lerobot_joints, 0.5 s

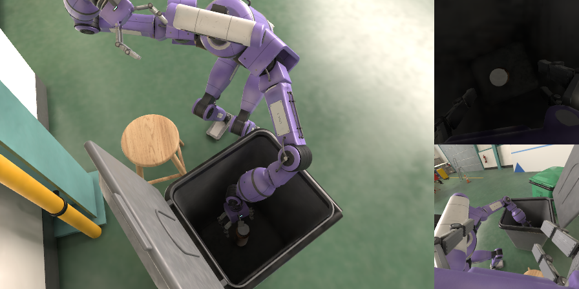R joints 99 90 8 115 -35 80 19, 410 -112 1153, 3 88 -47, 87 -25 -42, 128. L joints 98 68 -105 89 -129 47 127, 605 334 357, 19 22 -96, 82 -58 3, 128. Torso joints 166. Camera 982 451 1966, -39 -23 -89, -49 87 -1
{"right_j1.pos": 99.4, "right_j2.pos": 89.7, "right_j3.pos": 8.3, "right_j4.pos": 115.3, "right_j5.pos": -35.1, "right_j6.pos": 80.2, "right_j7.pos": 19.3, "right_grip.pos": 100, "left_j1.pos": 97.9, "left_j2.pos": 67.9, "left_j3.pos": -105.0, "left_j4.pos": 89.1, "left_j5.pos": -128.8, "left_j6.pos": 46.6, "left_j7.pos": 127.0, "left_grip.pos": 100, "t1.pos": 166.4}

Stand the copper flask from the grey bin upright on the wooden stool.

{"right_j1.pos": 99.4, "right_j2.pos": 89.7, "right_j3.pos": 8.4, "right_j4.pos": 115.2, "right_j5.pos": -35.0, "right_j6.pos": 80.2, "right_j7.pos": 19.3, "right_grip.pos": 100, "left_j1.pos": 102.0, "left_j2.pos": 63.0, "left_j3.pos": -119.5, "left_j4.pos": 83.8, "left_j5.pos": -132.3, "left_j6.pos": 39.1, "left_j7.pos": 133.7, "left_grip.pos": 100, "t1.pos": 166.3}
